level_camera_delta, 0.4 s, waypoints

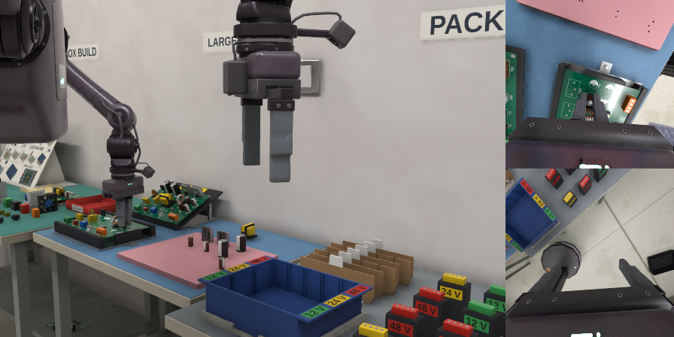R 13 87 597, 0 100 0, 24 0 -97, 110. L -350 371 1407, 0 100 0, -53 0 -85, 12. Base. Camera 409, 0 16 99, 100 0 0

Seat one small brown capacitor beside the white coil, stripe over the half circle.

R500500499 L500500500500499500515 B500500500
